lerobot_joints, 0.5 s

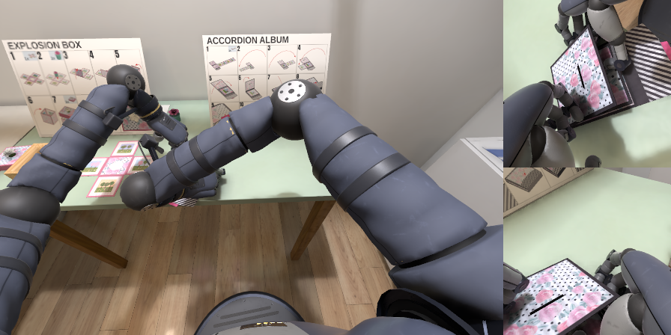R joints 96 -13 -113 89 -110 106 15, 491 67 6, 55 9 -83, 14 -99 -1, 34, tips 14 11 109, 17 76 107, 6 44 74, -10 40 66, -22 39 59. L joints 67 27 -51 77 80 -103 -63, 567 156 41, 9 30 -95, 27 91 31, 27, tips 17 -18 106, 16 -76 107, 6 -44 74, -10 -40 66, -21 -39 60. Torso joints 561. Head -10 50. Camera 125 -14 468, 64 -11 -76, -17 -99 0
{"right_j1.pos": 95.7, "right_j2.pos": -13.4, "right_j3.pos": -112.9, "right_j4.pos": 88.6, "right_j5.pos": -109.6, "right_j6.pos": 106.4, "right_j7.pos": 15.1, "right_grip.pos": 35, "right_thumb_x.pos": 14.4, "right_thumb_y.pos": 11.2, "right_thumb_z.pos": 109.1, "right_index_x.pos": 16.7, "right_index_y.pos": 76.1, "right_index_z.pos": 107.3, "right_middle_x.pos": 6.3, "right_middle_y.pos": 43.8, "right_middle_z.pos": 73.9, "right_ring_x.pos": -9.8, "right_ring_y.pos": 40.1, "right_ring_z.pos": 65.9, "right_little_x.pos": -21.5, "right_little_y.pos": 39.4, "right_little_z.pos": 59.4, "left_j1.pos": 67.0, "left_j2.pos": 26.5, "left_j3.pos": -50.7, "left_j4.pos": 77.5, "left_j5.pos": 80.0, "left_j6.pos": -103.2, "left_j7.pos": -62.8, "left_grip.pos": 28, "left_thumb_x.pos": 16.5, "left_thumb_y.pos": -17.8, "left_thumb_z.pos": 106.3, "left_index_x.pos": 16.2, "left_index_y.pos": -76.1, "left_index_z.pos": 107.4, "left_middle_x.pos": 6.3, "left_middle_y.pos": -43.7, "left_middle_z.pos": 74.1, "left_ring_x.pos": -9.7, "left_ring_y.pos": -39.8, "left_ring_z.pos": 66.1, "left_little_x.pos": -21.0, "left_little_y.pos": -38.8, "left_little_z.pos": 59.9, "t1.pos": 560.8, "pan.pos": -9.7, "tilt.pos": 49.8}

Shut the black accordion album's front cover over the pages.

{"right_j1.pos": 93.2, "right_j2.pos": -13.1, "right_j3.pos": -107.4, "right_j4.pos": 88.3, "right_j5.pos": -109.8, "right_j6.pos": 114.0, "right_j7.pos": 15.8, "right_grip.pos": 39, "right_thumb_x.pos": 13.2, "right_thumb_y.pos": 9.0, "right_thumb_z.pos": 110.4, "right_index_x.pos": 16.7, "right_index_y.pos": 76.2, "right_index_z.pos": 107.2, "right_middle_x.pos": 6.3, "right_middle_y.pos": 43.7, "right_middle_z.pos": 73.9, "right_ring_x.pos": -9.9, "right_ring_y.pos": 40.0, "right_ring_z.pos": 65.9, "right_little_x.pos": -20.9, "right_little_y.pos": 38.9, "right_little_z.pos": 59.4, "left_j1.pos": 67.4, "left_j2.pos": 25.3, "left_j3.pos": -51.4, "left_j4.pos": 76.1, "left_j5.pos": 80.2, "left_j6.pos": -103.7, "left_j7.pos": -66.5, "left_grip.pos": 28, "left_thumb_x.pos": 16.6, "left_thumb_y.pos": -17.5, "left_thumb_z.pos": 106.1, "left_index_x.pos": 16.4, "left_index_y.pos": -75.8, "left_index_z.pos": 107.4, "left_middle_x.pos": 6.3, "left_middle_y.pos": -43.8, "left_middle_z.pos": 73.9, "left_ring_x.pos": -9.7, "left_ring_y.pos": -40.3, "left_ring_z.pos": 66.2, "left_little_x.pos": -20.8, "left_little_y.pos": -38.7, "left_little_z.pos": 59.9, "t1.pos": 558.7, "pan.pos": -9.6, "tilt.pos": 49.8}
